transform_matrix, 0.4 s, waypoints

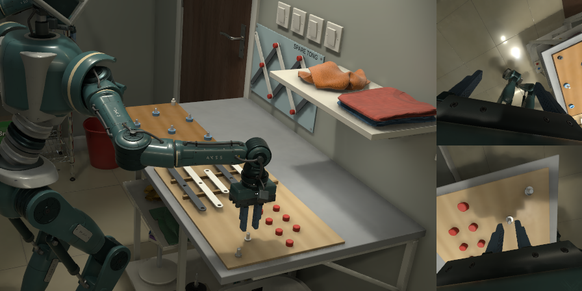R 137 -724 57, 0 0 -100, -91 42 0, 24. L 330 358 253, 0 0 -100, 42 -91 0, 110. Base. Camera -916 -1443 862, 71 57 -42, 65 -76 7
right matrix: -0.420 -0.908 -0.003 0.137 -0.908 0.420 0.000 -0.724 0.001 0.002 -1.000 0.057; gripper: 0.024
left matrix: 0.906 0.423 0.002 0.330 0.423 -0.906 0.001 0.358 0.002 0.000 -1.000 0.253; gripper: 0.110
base: 0.000 0.000 0.000

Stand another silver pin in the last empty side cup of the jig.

right matrix: -0.420 -0.907 -0.003 0.136 -0.907 0.420 -0.001 -0.724 0.002 0.003 -1.000 0.030
left matrix: 0.906 0.423 0.002 0.331 0.423 -0.906 0.001 0.358 0.002 0.000 -1.000 0.253
